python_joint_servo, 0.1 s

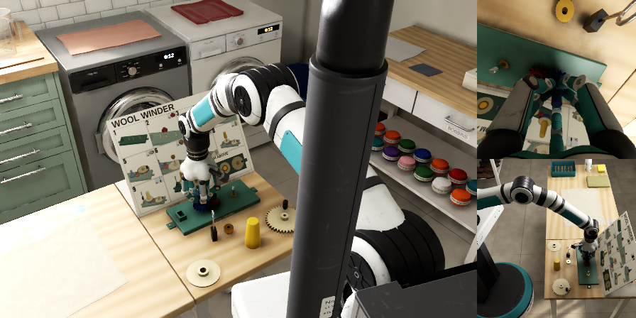R joints -14 65 66 -1 49 -55, 708 158 67, 0 -2 -100, 35 94 -2, 18, tips 0 -16 146, 16 -5 146, 11 14 146, -10 14 146, -15 -5 147. Torso joints 759. Base. Camera -313 341 960, 77 -23 -59, -28 -96 0
arm.servo_j([-0.243, 1.141, 1.151, -0.017, 0.855, -0.962])
arm.gripper.move(0.018)
arm.move_thumb(0.000, -0.016, 0.146)
arm.move_index(0.016, -0.005, 0.146)
arm.move_middle(0.011, 0.014, 0.146)
arm.move_ring(-0.010, 0.014, 0.146)
arm.move_little(-0.015, -0.005, 0.147)
torso.move(0.759)
base.move(0.000, 0.000, 0.000)

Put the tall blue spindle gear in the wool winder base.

arm.servo_j([-0.243, 1.151, 1.147, -0.017, 0.849, -0.961])
arm.gripper.move(0.003)
arm.move_thumb(0.000, -0.007, 0.141)
arm.move_index(0.001, -0.002, 0.137)
arm.move_middle(0.001, 0.001, 0.138)
arm.move_ring(-0.002, 0.003, 0.139)
arm.move_little(-0.001, 0.000, 0.138)
